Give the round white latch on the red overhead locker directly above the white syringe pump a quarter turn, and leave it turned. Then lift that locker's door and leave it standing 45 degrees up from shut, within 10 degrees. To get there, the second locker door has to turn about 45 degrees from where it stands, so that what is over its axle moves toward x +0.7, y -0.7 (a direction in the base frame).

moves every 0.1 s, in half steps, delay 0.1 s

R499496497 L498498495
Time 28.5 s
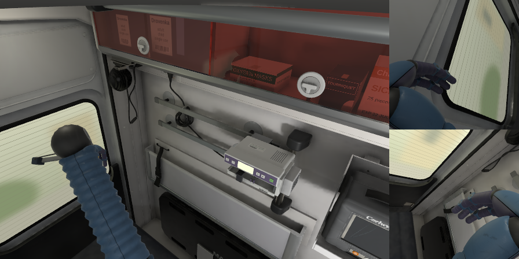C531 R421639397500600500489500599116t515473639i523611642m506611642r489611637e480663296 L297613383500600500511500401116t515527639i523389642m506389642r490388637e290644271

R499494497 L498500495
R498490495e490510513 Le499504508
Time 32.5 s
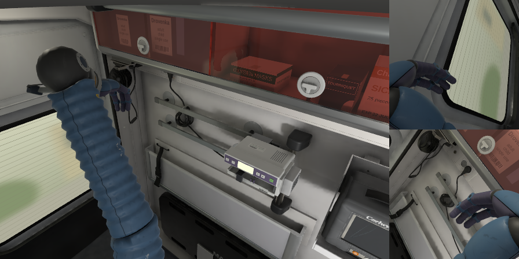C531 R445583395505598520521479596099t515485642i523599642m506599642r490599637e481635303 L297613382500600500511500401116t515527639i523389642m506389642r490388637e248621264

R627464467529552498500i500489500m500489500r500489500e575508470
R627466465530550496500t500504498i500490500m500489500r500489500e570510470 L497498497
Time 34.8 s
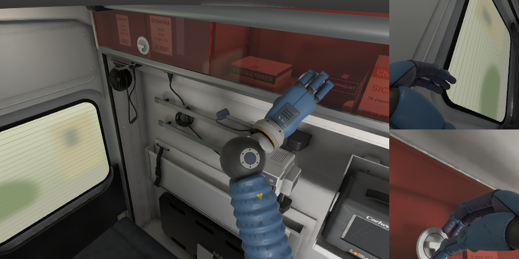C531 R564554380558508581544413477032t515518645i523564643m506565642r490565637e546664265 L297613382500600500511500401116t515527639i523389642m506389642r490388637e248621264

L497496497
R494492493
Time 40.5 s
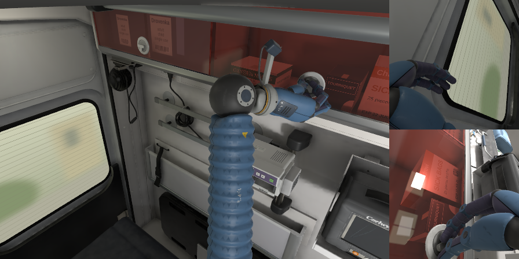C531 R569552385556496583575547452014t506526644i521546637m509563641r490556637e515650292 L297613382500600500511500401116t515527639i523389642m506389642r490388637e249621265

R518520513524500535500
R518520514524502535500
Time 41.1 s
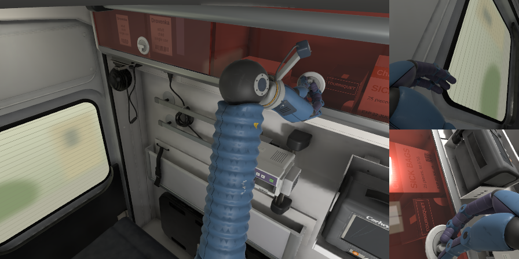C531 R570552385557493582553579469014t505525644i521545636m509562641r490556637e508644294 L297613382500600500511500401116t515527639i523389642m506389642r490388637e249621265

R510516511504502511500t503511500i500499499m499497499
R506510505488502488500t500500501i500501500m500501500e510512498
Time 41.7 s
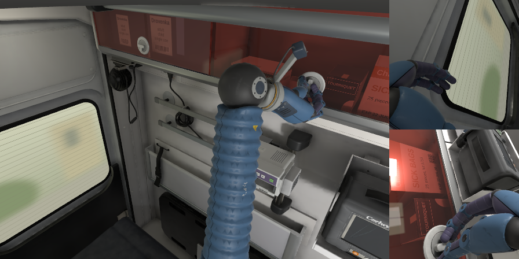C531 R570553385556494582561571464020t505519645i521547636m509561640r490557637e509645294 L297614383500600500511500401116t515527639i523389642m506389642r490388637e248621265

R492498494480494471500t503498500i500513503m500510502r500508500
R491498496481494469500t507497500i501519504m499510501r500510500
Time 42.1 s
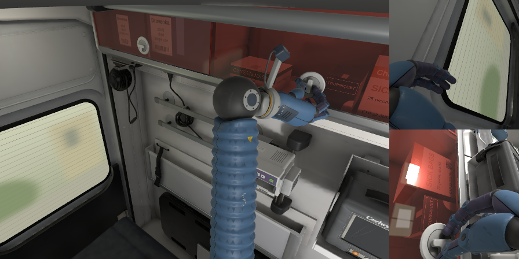C531 R569554385552495585575550457037t510516645i522564640m508573642r490567637e515651293 L297613382500600500511500401116t515527639i523389642m506389642r490388637e248621264

R492496494482492472500i501501501m499496500e531522485
R492496494483492470500t501500500m499496500
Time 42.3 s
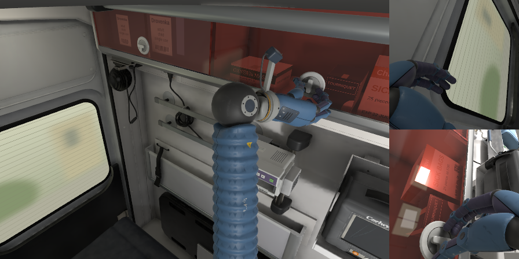C531 R568554385549496587581539457040t514515645i523568642m507572642r490568637e517654291 L298613383500600500511500401116t515527639i523389642m506389642r490388637e248621264

R493496497483492470500m500497500
R493498497482494472500
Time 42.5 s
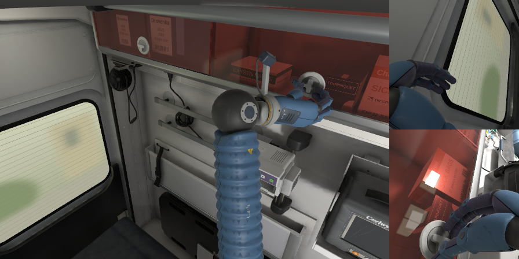C531 R567554385546496589586527457038t514515645i523568642m506569642r490568637e521656289 L298613382500600500511500401116t515527639i523389642m506389642r490388637e247621264

R495498498480494471500m500499500
R494498499482492472500
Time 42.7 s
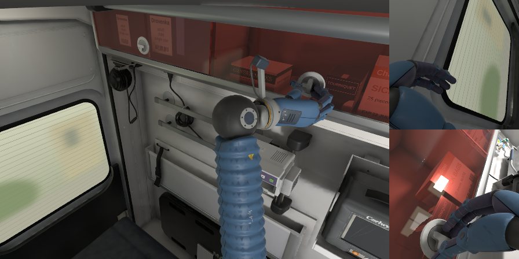C531 R567555385544498590589515457038t514515645i523567642m506568642r490568637e524658287 L297613382500600500511500401116t515527639i523389642m506389642r490388637e247621264

R490498507490494483500
R484500517496496494500
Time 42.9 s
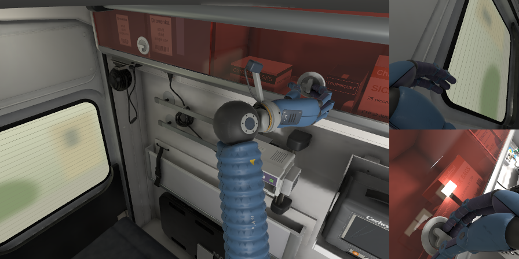C531 R566555386542500591591504458037t514515645i523567642m506568642r490568637e527660286 L297614383500600500511500401116t515527639i523389642m506389642r490388637e247621264

R473500527498496499500
R467502535498494499500
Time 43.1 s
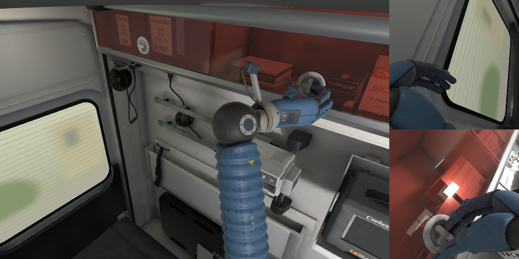C531 R565555386541500591591503459040t514515645i523569642m506570642r490568637e527661286 L298613382500600500511500401116t515527639i523389642m506389642r490388637e247621264

R463500538499494497500e484496512
R462500540499494497500i500492500m500491499
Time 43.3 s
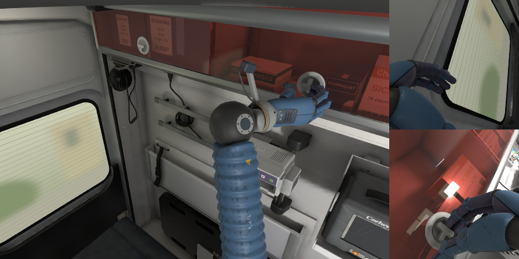C531 R564555387541500591591503459046t514515645i523575643m506576643r490568637e525660287 L298613381500600500510500401116t515527639i523389642m506389642r490388637e248621265

R464500541i500488500m500486499
Ri499484499m500482498
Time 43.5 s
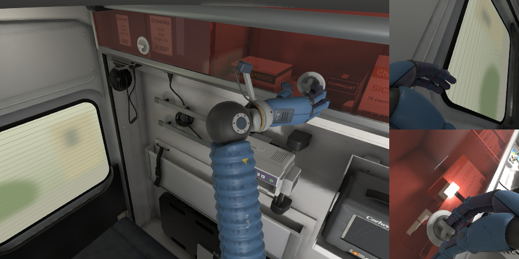C531 R562555387541500591591502459050t514515645i524580643m506581644r490568637e525660287 L298613381500600500510500401116t515527639i523389642m506389642r490388637e248622265

R471498540499490497500i499480498m500478496
Ri499477497m499475495
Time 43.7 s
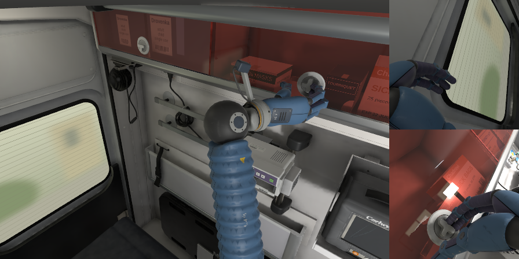C531 R562555387542500591591503458052t514515645i524581644m506582644r490568637e524660287 L298613381500600500511500401116t515527639i523389642m506389642r490388637e248622265

Ri499474496m500472494
Ri498472495m500470493
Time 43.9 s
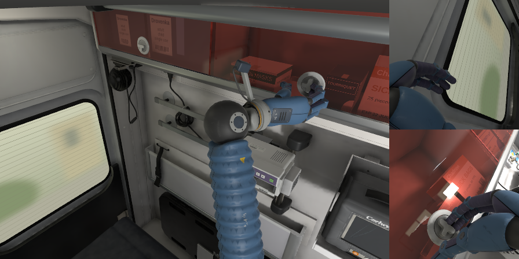C531 R562555387542500591591503458051t514515645i524581644m506582644r490568637e524660288 L298613381500600500511500401116t515527639i523389642m506389642r490388637e248622265

Ri498469494m500468492
Ri497468493m499466491
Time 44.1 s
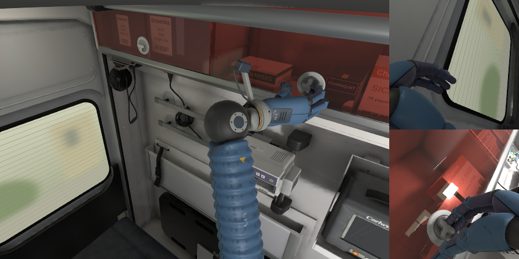C531 R562555387543500591590503457050t514515645i524580644m506581644r490568637e524659288 L298613381500600500511500401116t515527639i523389642m506389642r490388637e247622265

R469498541499488497500i497466492m499464490
Ri497466491m499464489
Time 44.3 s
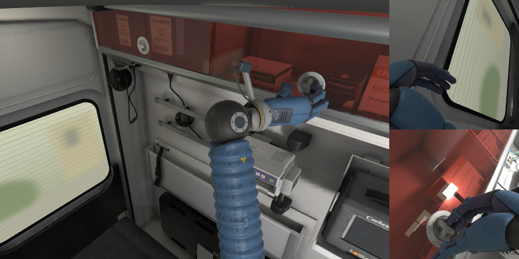C531 R563555387543500590590503457048t514515645i524578644m506579644r490568637e524659288 L298613381500600500511500401116t515527639i523389642m506389642r490388637e247622265

R467500540i497465490m500465488 L494504508
hold
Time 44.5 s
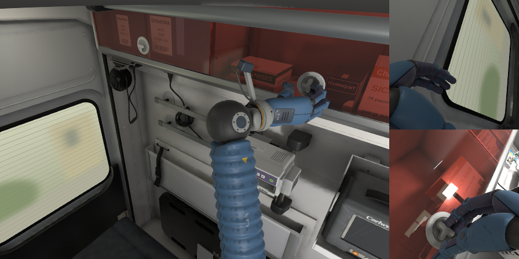C531 R564555387543500590590503457045t514515645i524575644m505576644r490568637e524659288 L298613381500600500511500401116t515527639i523389642m506389642r490388637e247622265

R460500541i496467489m500467487
R454498539498488495500 L493504506
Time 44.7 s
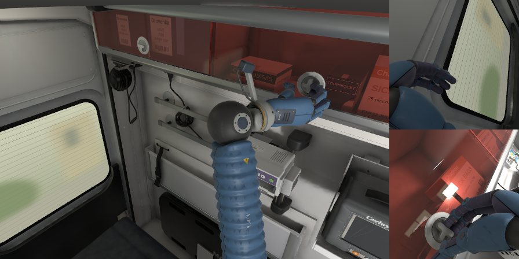C531 R564555387543500591590503458044t514515645i525573643m506575644r490568637e524659288 L298613381500600500511500401116t515527639i523389642m506389642r490388637e247622265

R451498535i496467489m499467487
R449496532i496467488m499467486
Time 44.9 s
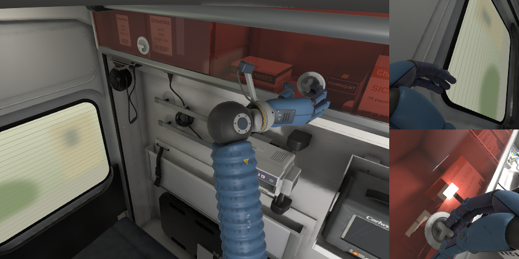C531 R564555387542500591591502458044t514515645i524574643m506575644r490568637e524660288 L299613381500600500511500401116t515527639i523389642m506389642r490388637e247622265

R448494529i496466488m499466485
R444492528
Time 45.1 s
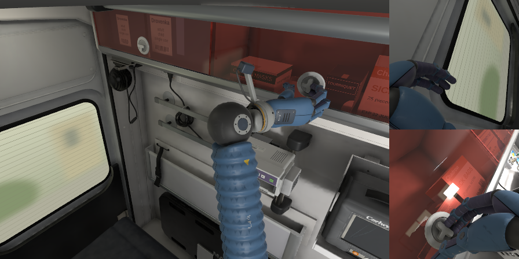C531 R564555387542500591591502458045t514515645i524574643m506575644r490568637e524660287 L299613382500600500511500401116t515527639i523389642m506389642r490388637e247622265

R443492525i496466487m499466484
R442490522i495465487
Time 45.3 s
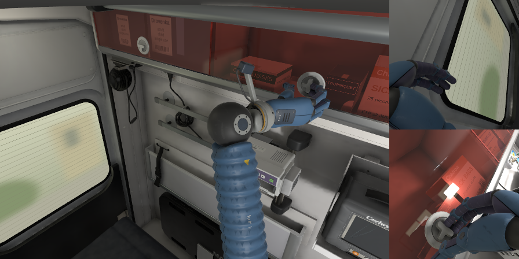C531 R563555387542500591591502458045t514515645i525575643m507576644r490568637e524660287 L299613382500600500511500401116t515527639i523389642m506389642r490388637e247622264

R440490521499490497500
R441488520498490499500
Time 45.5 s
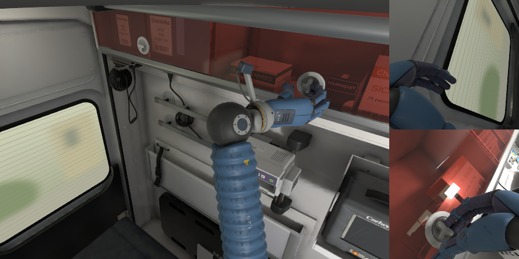C531 R563555386541500591591502459046t514515645i524575643m506577644r490568637e524660287 L299613382500600500511500401116t515527639i523389642m506389642r490388637e246623264

R438488516494492499500m499464484
R436488511490492502500
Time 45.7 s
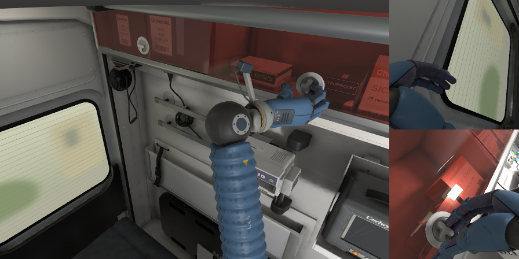C531 R562555385541501591591503459046t514515645i523576643m506577644r490568637e524659288 L298613382500600500511500401116t515527639i523389642m506389642r490388637e246623264

R435486508489492506500
R436486506486492507500
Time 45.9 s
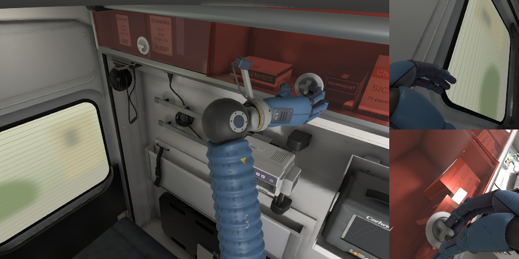C531 R560554383542506591591503458046t514515645i523576643m506577644r490568637e523658288 L298613382500600500511500401116t515527639i523389642m506389642r490388637e246623264

R437486503486492507500
R438484501488492508500
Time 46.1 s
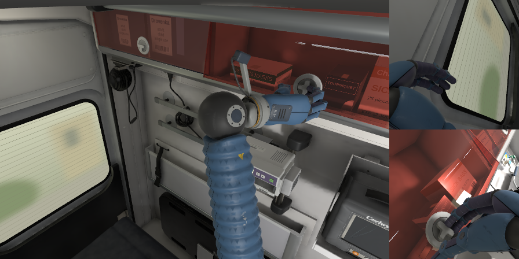C531 R559554381541512590591504458046t514515645i523576643m506576644r490568637e522655288 L298613382500600500511500401116t515527639i523389642m506389642r490388637e246623264

R442484503488492508500
R446486504490492507500
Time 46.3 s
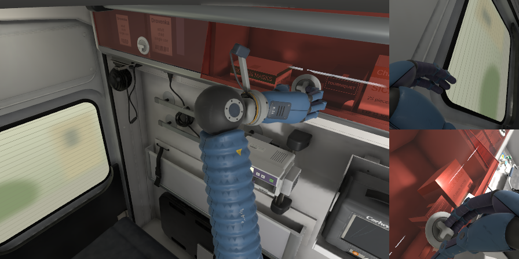C531 R557553379541517590590506458046t514515645i523575643m506576644r490568637e521653288 L298613382500600500511500401116t515527639i523389642m506389642r490388637e246623264

R449490510495492502500
Re503502499 L493500501
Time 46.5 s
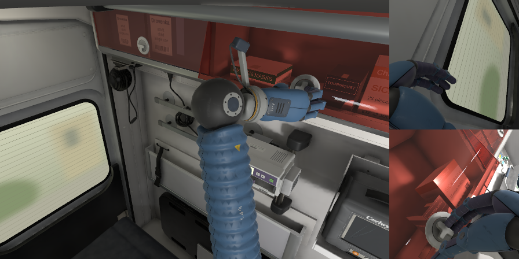C531 R555552377540520589590507458046t514515645i523575643m506576644r490568637e519650289 L298613382500600500511500401116t515527639i523389642m506389642r490388637e246622264

L493500501
hold
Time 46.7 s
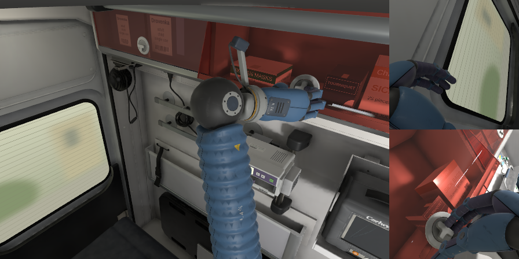C531 R555552376540521589590506458045t514515645i523575643m506576643r490568637e520650288 L298613382500600500511500401116t515527639i523389642m506389642r490388637e246622264

hold
R474496515498494499500
R489496504498496499500i497465487
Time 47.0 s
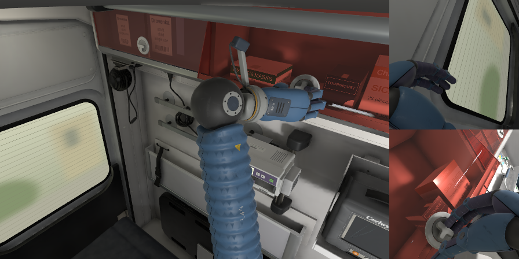C531 R555552376540521589590506458045t514515645i523575643m506575643r490568637e520650288 L298613382500600500511500401116t515527639i523389642m506389642r490388637e247622264

R498496490
R495500478503498499500
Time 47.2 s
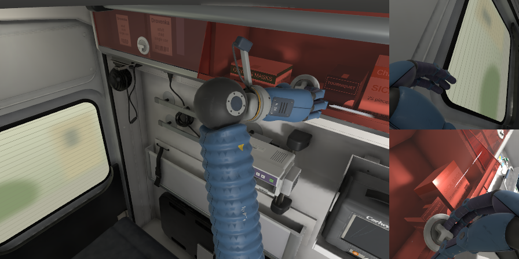C531 R557552376540522589590506458037t514515645i523567642m506568642r490568637e521650287 L298613382500600500511500401116t515527639i523389642m506389642r490388637e246622264

R474524471513498491500i496477490
R454552471523498482500i497483493m500482491e565608472 L501494494
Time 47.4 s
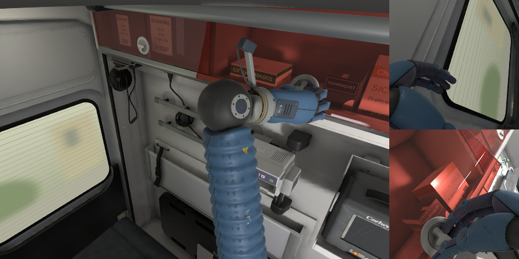C531 R558552374540521589590506458029t514515645i524558639m506560639r490568637e523651286 L297614383500600500511500401116t515527639i523389642m506389642r490388637e246622264

R463574485528498477500i500507504m501508505e568620467 L504496495
R485576504530498476500i502522510m501519512e561608462 L513494495
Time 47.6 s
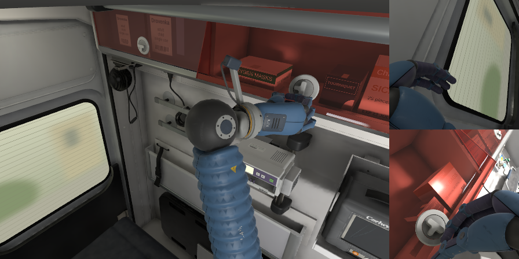C531 R551557372541511591591503459012t514515645i521541631m505542629r490569637e529661284 L295614382500600500511500401116t515527639i523389642m506389642r490388637e246622264

R505564533532498477500i502522508m500522510
R515542555530498476500i501514504 L509492495
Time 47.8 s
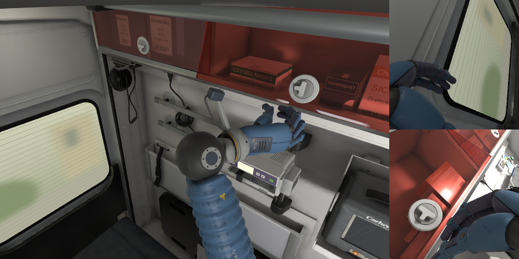C531 R549565373541498591591499459024t514515645i522554638m506554637r490569637e536673280 L296614383500600500511500401116t515527639i523389642m506389642r490388637e247622264

R522514569528498477500
R522488569524498480500m500502501e486514516 L487502499
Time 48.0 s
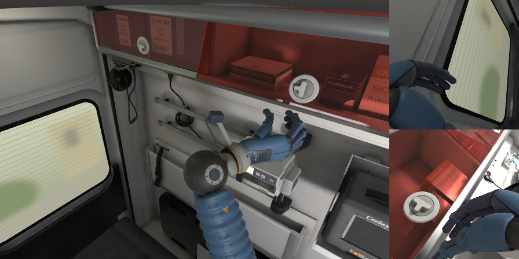C531 R552569378540484590591496459036t514515645i523565642m506565641r490569637e539680277 L299613382500600500510500401116t515527639i523389642m506389642r490388637e248621264

R503472538514498489500e484498517 L481500498
R484468497e492490507
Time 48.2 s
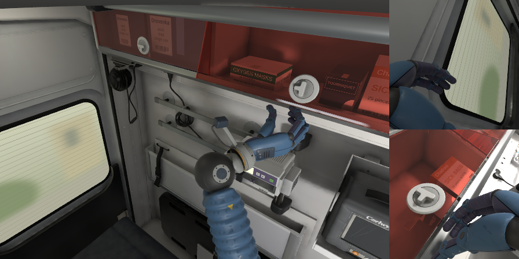C531 R556568386538474589591493459037t514515645i523567642m506567642r490569637e538681278 L299613383500600500510500401116t515527639i523389642m506389642r490388637e248621264

R471468463499500502500
R465466445496500505500
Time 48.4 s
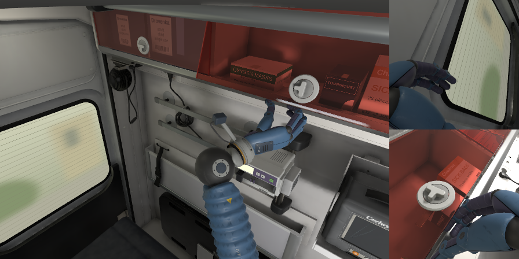C531 R554566387537471589591492460038t514515645i522568642m506568642r490569637e537680279 L297614383500600500511500401116t515527639i523389642m506389642r490388637e247622264

R455458434493500506500
R449450429491502505500
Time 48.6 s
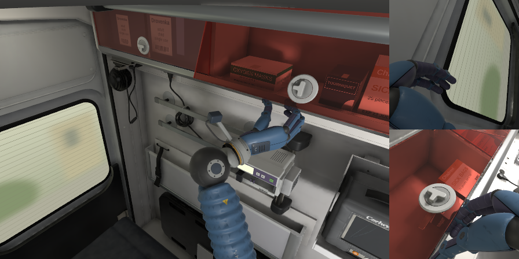C531 R551564383537473589591493460037t514515645i521567642m506568642r490569637e537679279 L298614383500600500511500401116t515527639i523389642m506389642r490388637e247621264

R447444428489502504500e487466510
R449440433489502504500i503503501e484460511
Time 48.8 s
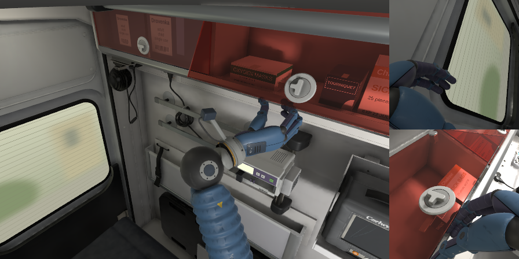C531 R547561377538476590592495460036t514515645i520565642m506568642r490569637e536677280 L298613383500600500511500401116t515527639i523389642m506389642r490388637e247621264

R460444443490500502500e484462511
R471452456493500501500i504503501e484468511
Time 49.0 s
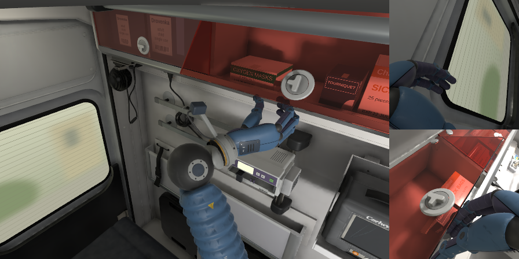C531 R542556371539480590591496460037t514515645i520566642m506568642r490569637e534673281 L297614383500600500511500401116t515527639i523389642m506389642r490388637e247622264

R485470474i504503500
Ri505504500
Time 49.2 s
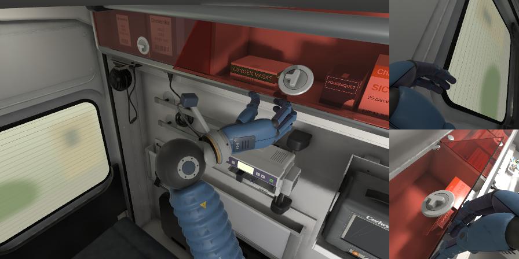C531 R538552367539482590592497460036t514515645i521565642m506568642r490569637e533670282 L297613383500600500511500401116t515527639i523389642m506389642r490388637e247621264

R500490496496500498500i505504500
Ri505505501 L498496495
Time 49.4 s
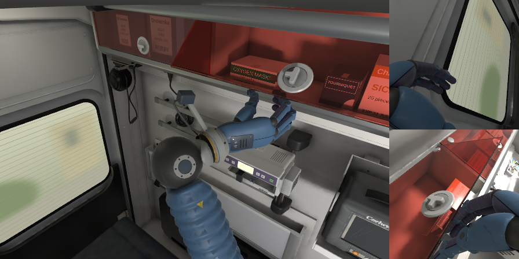C531 R538551366539482590592497460036t514515645i522565642m506568642r490569637e532669282 L297614383500600500511500401116t515527639i523389642m506389642r490388637e248622264

hold
R495498491i504506501
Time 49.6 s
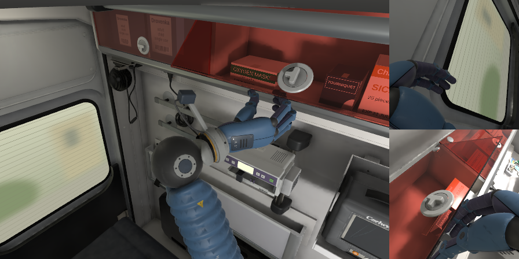C531 R538552366539483590592497460036t514515645i523565642m506568642r490569637e532669283 L298614383500600500511500401116t515527639i523389642m506389642r490388637e248621264

R491518485498500495500i504506501
R481538469501500492500t500496500i503509501m500503500r500503500
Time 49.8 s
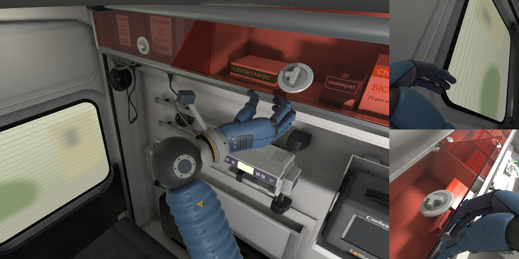C531 R538552366539482590592497460037t514515645i524566642m506568642r490569637e532669282 L298614383500600500511500401116t515527639i523389642m506389642r490388637e247621264

R463554451506500492500t500493499i501510500m500507500r500507500e539554467
R452558437509500491500t501490499i497507500m500510500r500509500e542550460 L499498497
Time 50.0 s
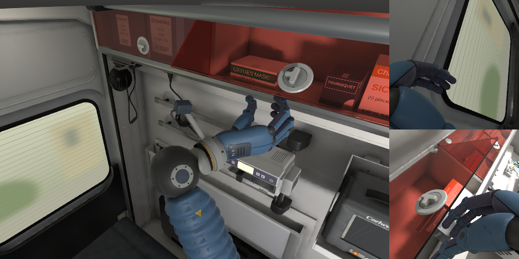C531 R536556363539481590591495460041t514514645i527572643m506568642r490569637e535673280 L297613382500600500511500401116t515527639i523389642m506389642r490388637e247621264

R441558430511500490500t501489499i496506500m500511500r500510500e541550457 Le509506510
R442552433511500490500t500489499i497507500m500510500r500510500e534544463
